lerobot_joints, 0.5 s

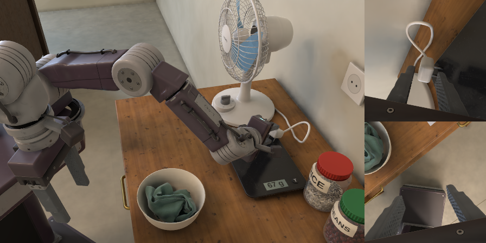R joints -29 4 105 -1 63 9, 360 -27 213, 13 5 -99, 35 -94 0, 71. L joints 9 64 69 -78 60 30, 566 490 66, 12 87 -47, -15 -45 -88, 36. Torso joints 572. Camera 729 -243 711, -40 65 -65, 85 53 0
{"right_j1.pos": -28.9, "right_j2.pos": 3.8, "right_j3.pos": 105.0, "right_j4.pos": -1.2, "right_j5.pos": 63.0, "right_j6.pos": 9.2, "right_grip.pos": 64, "left_j1.pos": 8.8, "left_j2.pos": 63.7, "left_j3.pos": 68.9, "left_j4.pos": -78.4, "left_j5.pos": 59.7, "left_j6.pos": 30.1, "left_grip.pos": 33, "t1.pos": 571.8}

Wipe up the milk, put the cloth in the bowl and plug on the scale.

{"right_j1.pos": -28.9, "right_j2.pos": 3.8, "right_j3.pos": 105.0, "right_j4.pos": -1.2, "right_j5.pos": 63.0, "right_j6.pos": 9.2, "right_grip.pos": 64, "left_j1.pos": 10.1, "left_j2.pos": 65.2, "left_j3.pos": 66.9, "left_j4.pos": -78.9, "left_j5.pos": 58.8, "left_j6.pos": 29.7, "left_grip.pos": 33, "t1.pos": 571.8}
